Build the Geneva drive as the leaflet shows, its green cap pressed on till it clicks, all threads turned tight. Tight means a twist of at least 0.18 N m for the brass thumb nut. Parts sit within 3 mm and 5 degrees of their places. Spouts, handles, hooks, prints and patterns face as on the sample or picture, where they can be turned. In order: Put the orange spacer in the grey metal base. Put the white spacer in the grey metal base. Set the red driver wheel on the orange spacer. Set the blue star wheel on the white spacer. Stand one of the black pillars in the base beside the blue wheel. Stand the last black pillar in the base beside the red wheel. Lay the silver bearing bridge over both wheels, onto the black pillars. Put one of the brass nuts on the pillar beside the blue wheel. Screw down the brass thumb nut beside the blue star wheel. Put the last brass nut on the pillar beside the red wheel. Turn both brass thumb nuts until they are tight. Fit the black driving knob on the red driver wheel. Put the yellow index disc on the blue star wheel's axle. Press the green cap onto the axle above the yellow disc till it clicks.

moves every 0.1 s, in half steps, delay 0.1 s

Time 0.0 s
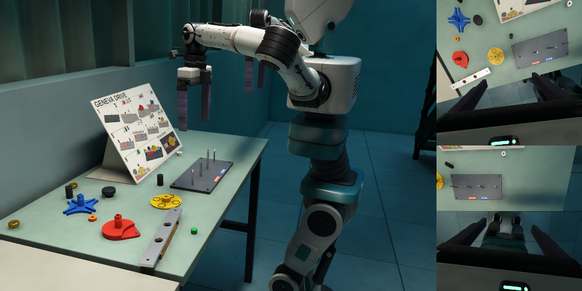C518 R542560612500600500543500590128e574504679 L489574526500600500542500591128e540512470

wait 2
L501500498
L500500494500498500500
L501502490502496501500
L502502486502494501500e512508489
L501504482502492501500e514506489
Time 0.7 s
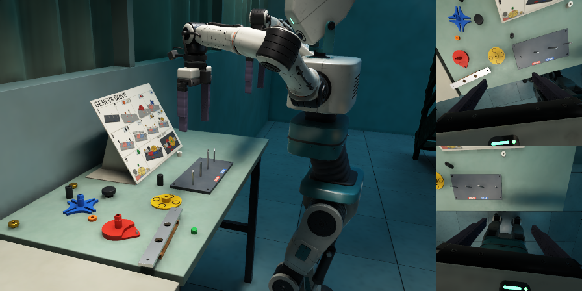C518 R542560612500600500543500590128e574504679 L489574524500600501541499591128e541514468

L502504480502492499500e514512487
L504506478504492499500e515518485
L504508478504490499500e515520484
L506512479504490499500e513524483
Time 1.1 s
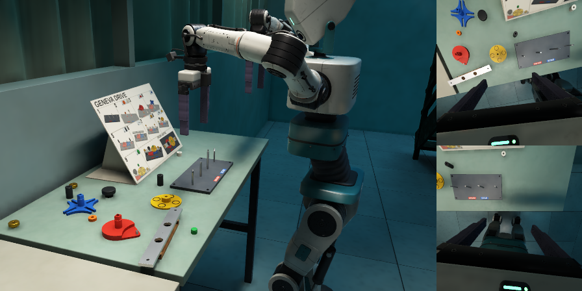C518 R542560612500600500543500590128e574504679 L490575519500600504535496594128e544517465

L507514481505492497500
L507516483505492497500
L506518487505492497500e509536484
L507520492507494498500e506540485
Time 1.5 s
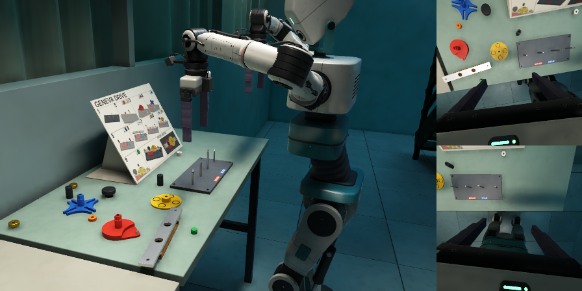C518 R542560612500600500543500590128e574504679 L491578516501600508529492595128e547522462

L507522496507494496500e503538488
L508522502506496495500e499542489
L506522508506498495500e494544492
L505522512506500495500e488542497
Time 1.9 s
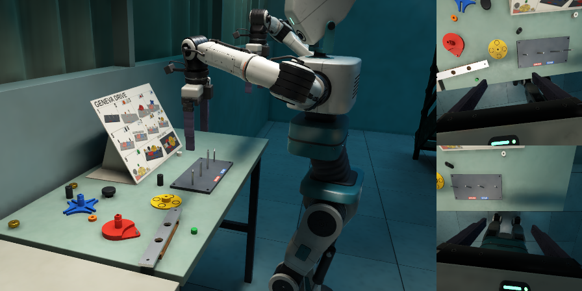C518 R542560612500600500543500590128e574504679 L493583515503599513524486596128e547531459

L504522516505502497500e485534502
L502518521503504497500e480534503
L501516525503504497500e476532505
L500514527501506498500e475526507
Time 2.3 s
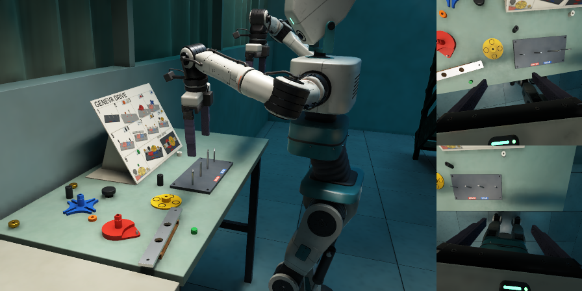C518 R542560612500600500543500590128e574504679 L493588519507598517526482595128e543541460

L499512527500508500500e472520511
L499508527498508501500
L497504524498508501500
L495500524496508501500e473508515
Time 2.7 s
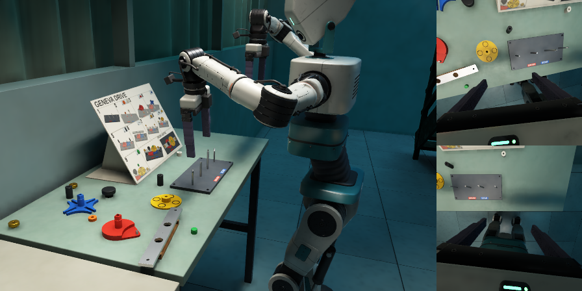C518 R542560612500600500543500590128e574504679 L493590525508598516530482594128e539544462

Re500496500 L494500521495508503500e473500515
Re501500498 L494498519493508504500e477496514
L493494517493508504500e477494516
L494492515493506504500e479490517
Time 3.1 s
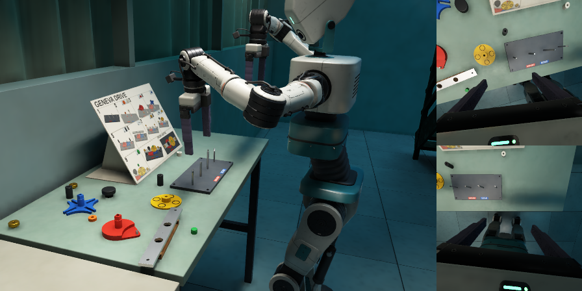C518 R542560612500600500543500590128e574504679 L492590529507599512536486592128e533545465

Re500498500 L495494511493504504500e482488511
L494494507492506506500e488490511
L494492505492504506500e486490513
L494492505493502504500e489488509
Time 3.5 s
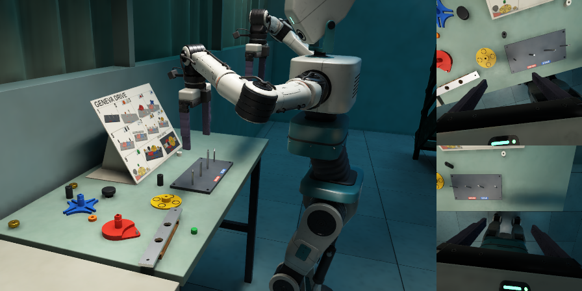C518 R542560612500600500543500590128e574504679 L491589532503600506540493591128e529543468

L495492503495502503500e491488508
L496494501495502503500e494488507
hold
L498498501498502501500
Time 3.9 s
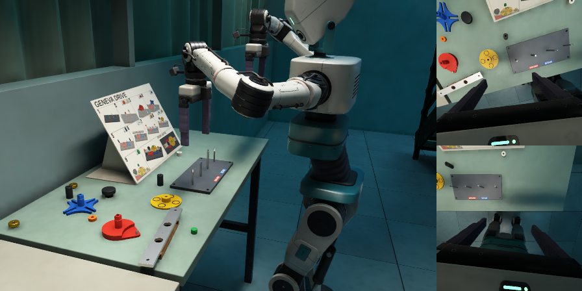C518 R542560612500600500543500590128e574504679 L490587532501600501542499591128e526540470

hold
hold
hold
B500500502
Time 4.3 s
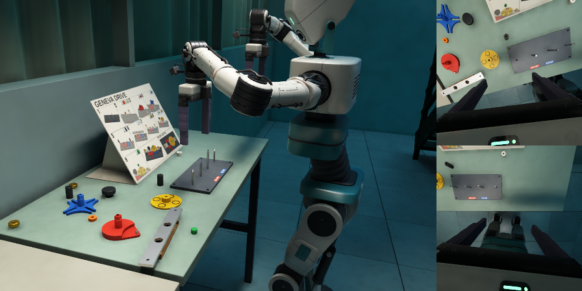C518 R542560612500600500543500590128e574504679 L489587532500600500543500590128e526540470

B500500507
B500500515
L501500498 B500500524
B500500532
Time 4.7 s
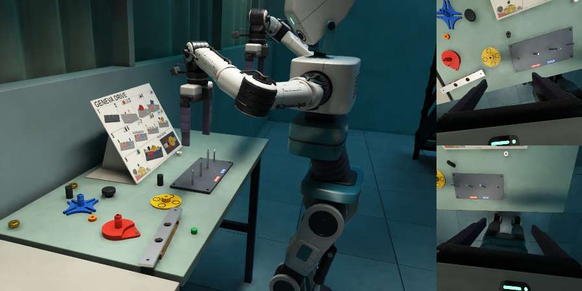C518 R541560609500600500540500592128e572504678 L491587529500600500540500592128e528540468

L501500498 B500500540
B500500547
R499500497 L501500498 B500500554
B500500560
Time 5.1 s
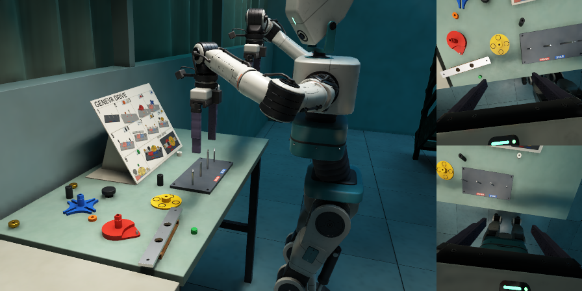C518 R538560600500600500527500596128e560504673 L499587513500600500528500596128e543540459

B500500566
B500500570
L501500498 B500500574
L501500498500498500500 B500500577
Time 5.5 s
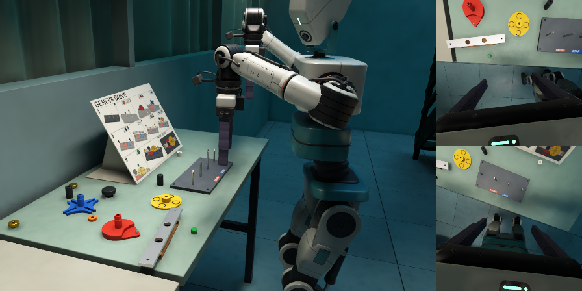C518 R535560584500600500507500600128e543504660 L515587491500600500507500600128e568540448

B500500579
B500500580
B500500580
B500500580
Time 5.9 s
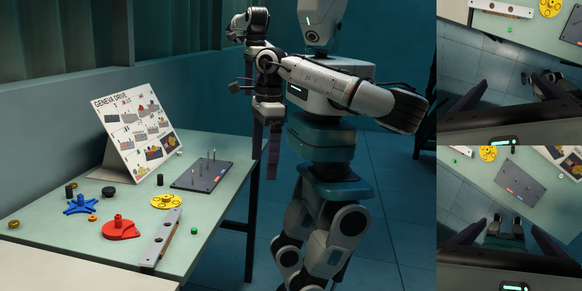C518 R536560565500600500482500598128e525504641 L540587470500600500482500598128e602540441

B500500579
B500500576
B500500572
B500500568
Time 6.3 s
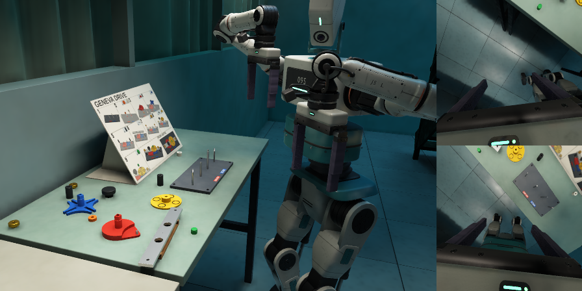C518 R543560546500600500457500590128e511504613 L572587455500600500456500590128e643540445

B500500564
B500500558
B500500551
L498500501 B500500544
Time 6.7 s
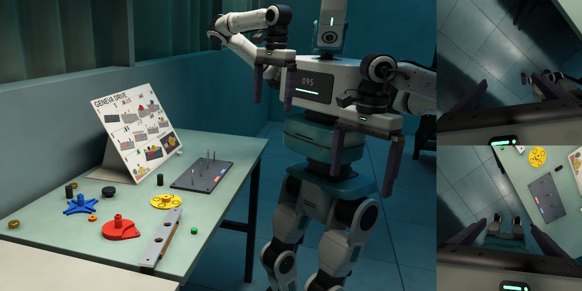C518 R550560534500600500441500581128e507504594 L595587450500600500441500580128e667540453

B500500537
B500500530
L498500500500502500500 B500500521
R498500502 B500500512
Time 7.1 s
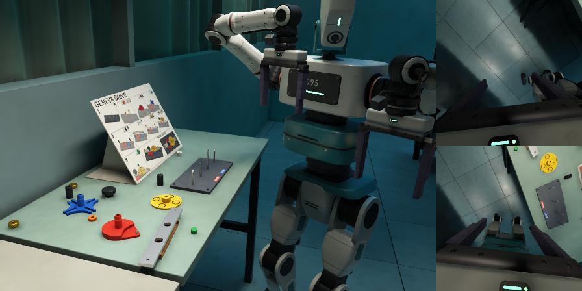C518 R555560528500600500434500575128e506504584 L607587449500600500434500575128e679540458

B502500505
L498498500 B511500501
B523500499
B532500500
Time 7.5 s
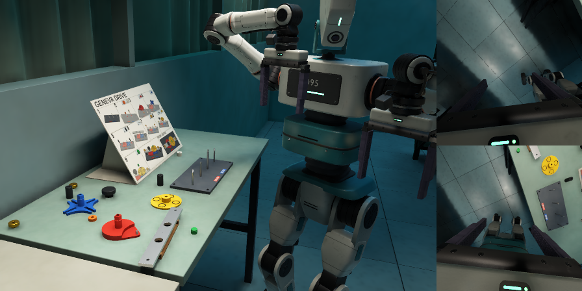C518 R552560525500600500433500574128e502504580 L605586446500600500433500574128e676540456

B529500500
B516500500
hold
B499500500
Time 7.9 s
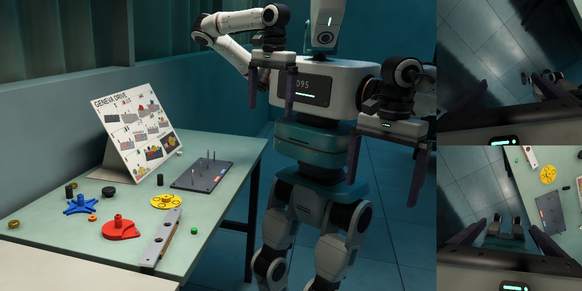C518 R545560519501600500433500574128e496504575 L598587440500600500433500574128e670540450

B500500500
B503500500
B504500500
B505500500
